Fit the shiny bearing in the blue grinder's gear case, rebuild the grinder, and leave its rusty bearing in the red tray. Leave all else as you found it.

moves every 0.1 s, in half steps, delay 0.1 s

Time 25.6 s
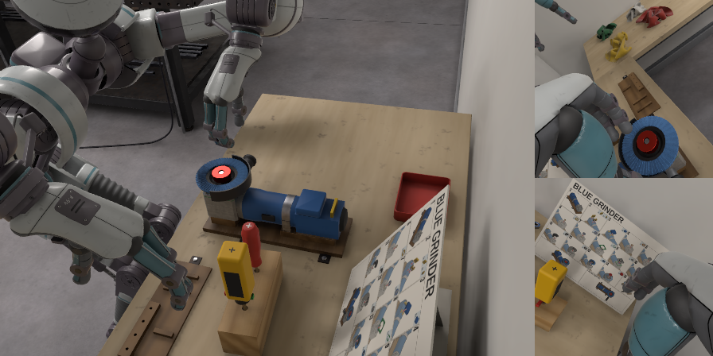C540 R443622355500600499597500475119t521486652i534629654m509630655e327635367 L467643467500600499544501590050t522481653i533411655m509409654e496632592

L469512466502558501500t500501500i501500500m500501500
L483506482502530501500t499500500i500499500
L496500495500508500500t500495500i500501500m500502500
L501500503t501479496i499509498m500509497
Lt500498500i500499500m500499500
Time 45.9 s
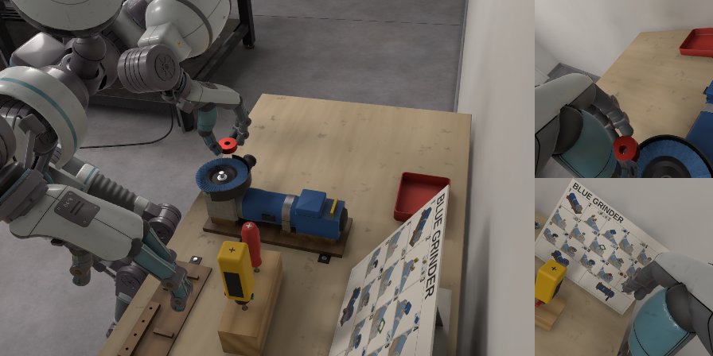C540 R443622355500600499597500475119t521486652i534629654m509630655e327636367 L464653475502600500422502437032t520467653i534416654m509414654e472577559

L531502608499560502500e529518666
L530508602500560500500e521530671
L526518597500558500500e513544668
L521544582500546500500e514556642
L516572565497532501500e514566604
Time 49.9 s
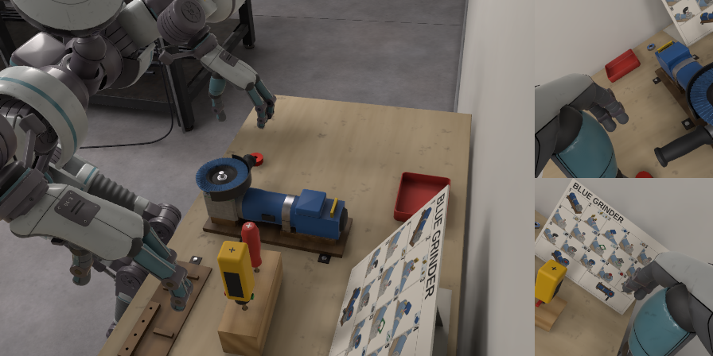C540 R444622355500600499597500475119t521486652i534629654m509630655e327636367 L470657500501600499407502536085t521495653i534389654m509389654e482596619

L478492441497574501500t500511500i500489500m500489500e512538508
L477494440499574502500t500511500i500491501m500489500e514536497
L478496438499574502500t500510499m500490500e519542489
L478498438497574501500i500495499m500493500e521544478
L477498440496574502500i500496499
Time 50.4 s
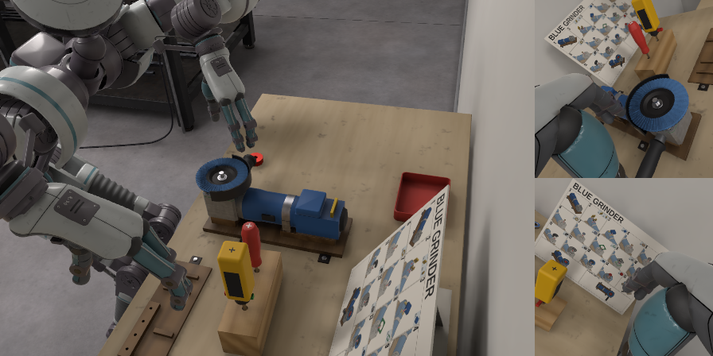C540 R443622355500600499597500475119t521486652i534629654m509630655e327636367 L464654484501600499451501587119t521513652i534374655m509372655e486605619

L477496440498574503500
L478496438499574502500
Re501500498 L478498438499572502500e525550428
L478498441499570502500e522550421
L480496447497564501500e517548418
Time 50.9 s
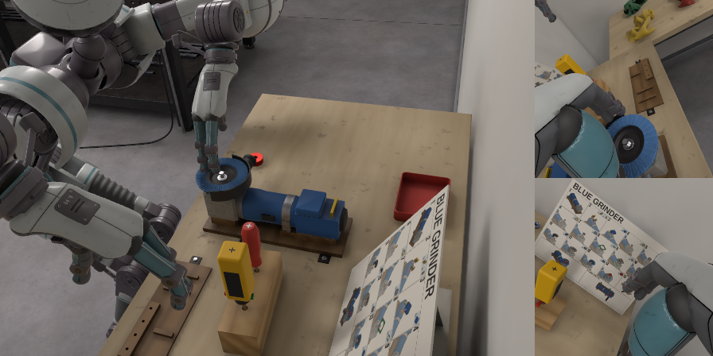C540 R443622355500600499597500475119t521486652i534629654m509630655e327635367 L458652468500600499517501599119t521514652i534372654m509370655e492617604

L487498468497538501500e508530446
L495500490500512500500e502506482
L499500502
hold
hold
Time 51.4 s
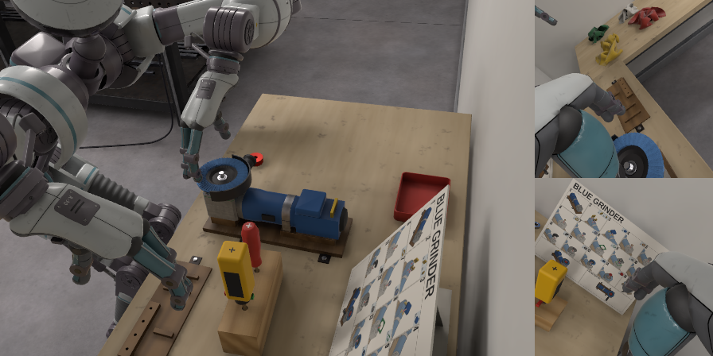C540 R443622355500600499597500475119t521486652i534629654m509630655e327636367 L455652463500600499540501592119t521514652i534372654m509370655e495623593

hold
hold
hold
hold
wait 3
L500520500
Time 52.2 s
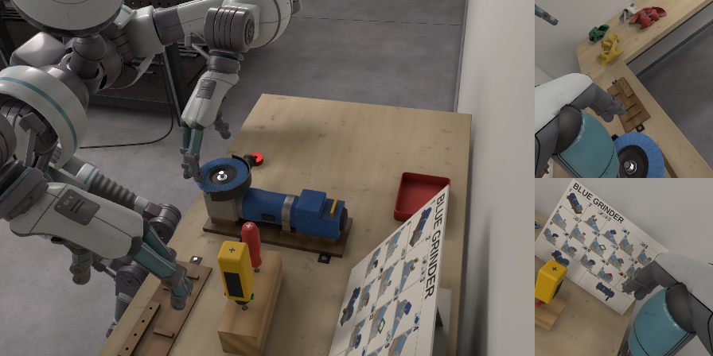C540 R443622355500600499597500475119t521486652i534629654m509630655e327636367 L456652463500600499540501592119t521514652i534372654m509370655e495623593

L500540500
L500546500
L502542501
L500534500e502518504
L500524500e501508503
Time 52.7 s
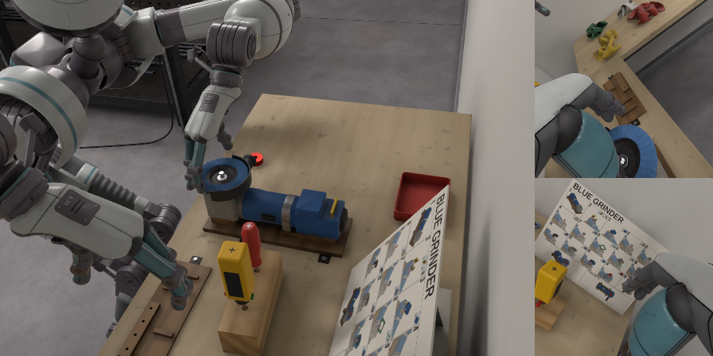C540 R443622355500600499597500475119t521486652i534629654m509630655e327636367 L456661463500600499540501592119t521514652i534372654m509370655e495629593

L500512500e501504503
Le501502503
hold
Lt500491502i500504501m500503500
Lt500490502i500505501m500505500
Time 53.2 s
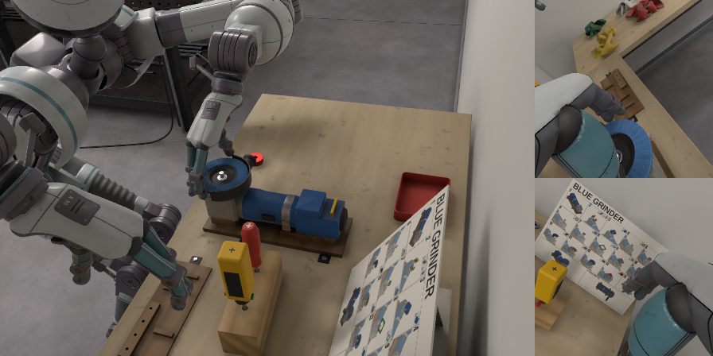C540 R443622355500600499597500475119t521486652i534629654m509630655e327636367 L456664463500600499540501592119t521514652i534372654m509370655e495630594

Lt500491501i500504500
Lt500495500i500499499m500505500
Lt500497500i500496498m500505500
Lt500496500i500495498m500505500
Lt500495500i500490497m501500500
Lt500495501i500493498m500502500
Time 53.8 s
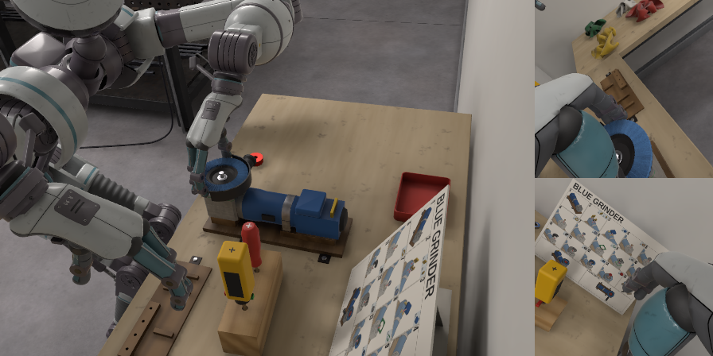C540 R443622355500600499597500475119t521486652i534629654m509630655e327636367 L456664463500600499540501592102t522502653i533382657m509377654e495630594

Lt500484502i500499500m500509501
Lt501473501i500508502m499516500
L498496499t501471500i500509502m500517500
L498490499t500473500i500508502m500519500
L498480499
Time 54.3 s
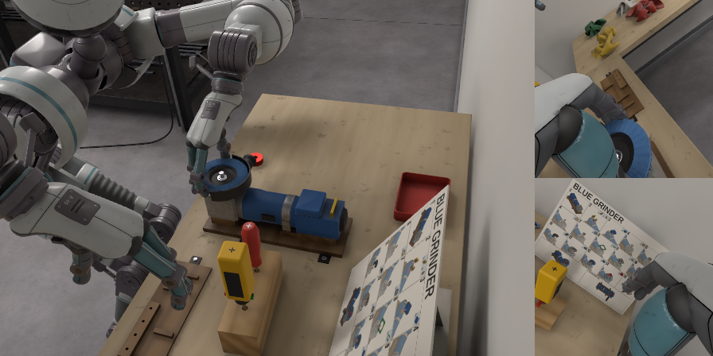C540 R443622355500600499597500475119t521486652i534629654m509630655e327636367 L456664463500600499540501592097t523497654i533383657m508376654e495630594

L498470499
L501464498
L501460498e498480496
L500468500e497478501
hold
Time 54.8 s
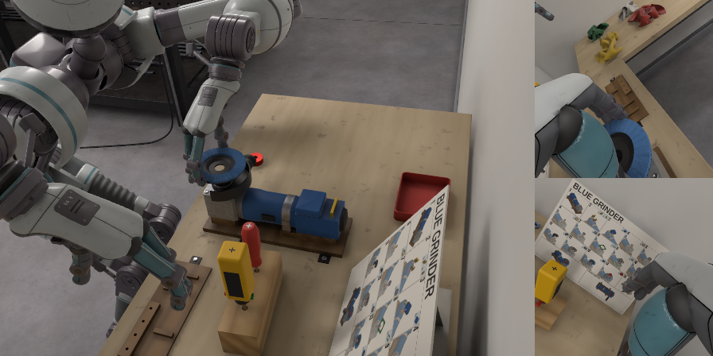C540 R443622355500600499597500475119t521486652i534629654m509630655e327636367 L456655462500600499540501592097t523497654i533383657m509376654e495626593

hold
hold
Lt498473499m501520500
L515500507500498500500
L539500518500494500500
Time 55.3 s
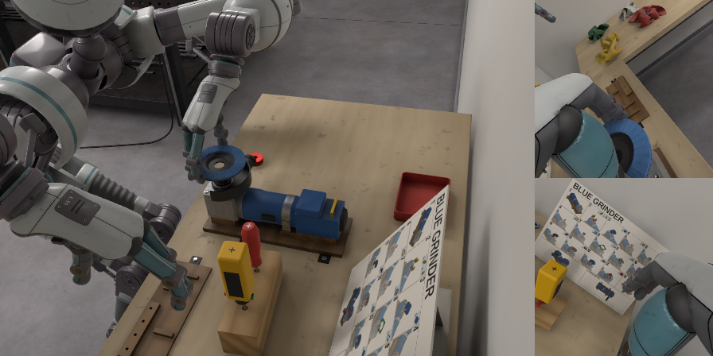C540 R443622355500600499597500475119t521486652i534629654m509630655e327636367 L456654462500600499540501592097t522497654i533383657m509376654e495625593

L566502530500488500500
L587504539500484500500e496508554
L596504543500484500500e494506558
L598504544501484498500e493508555
L598504544501482498500e493510552
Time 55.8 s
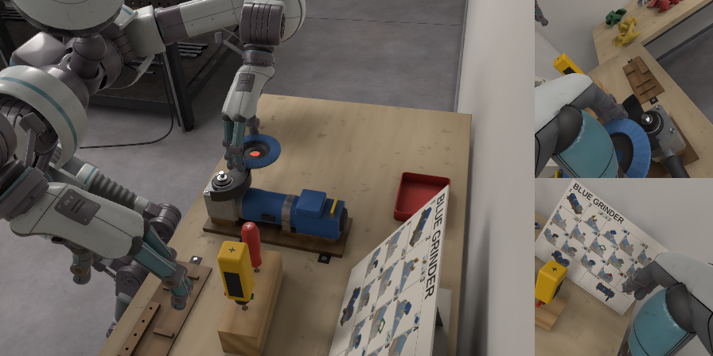C540 R443622355500600499597500475119t521486652i534629654m509630655e327636367 L477655472499600499528502596097t521497654i534383657m509376654e494627605

L598506544501482498500e492510550
L600504545501482498500t501474500m500520500e492508542
L600504545501482498500e491504540
L598504544499482497500e492506535
L597508541501482498500e492504531
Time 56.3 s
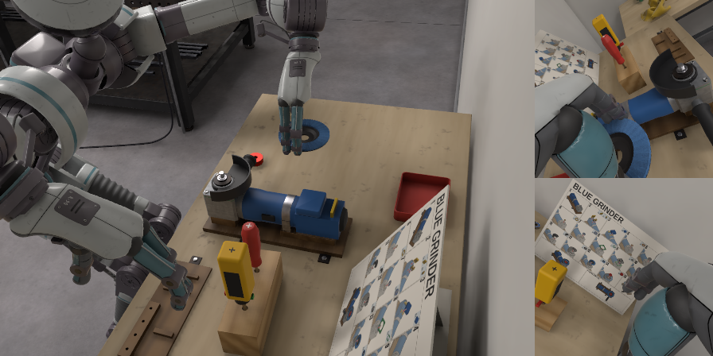C540 R443622355500600499597500475119t521486652i534629654m509630655e327636367 L504657485500600499511501599097t522497654i534383657m509376654e492630617

L591524539501484498500e495512523
L578552534501486498500e496522521
L553578525501490498500
L527596513
L508600503e498548511
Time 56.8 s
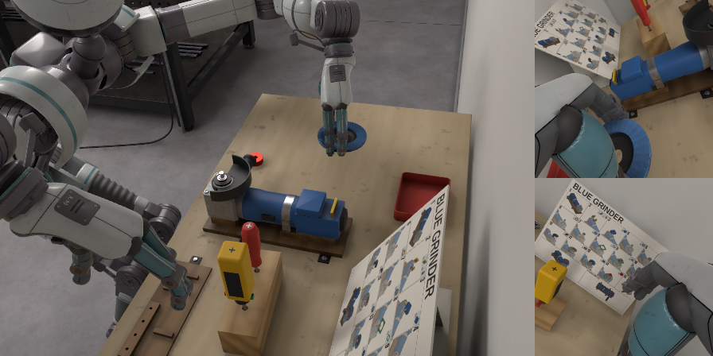C540 R443622355500600499597500475119t521486652i534629654m509630655e327636367 L524670494500600500499500600097t522497654i534383657m509376654e490635624

L500598500e497542512
L499582502e497536508
L499566502e497532508
L500542500e498520503
L498528499e499514502
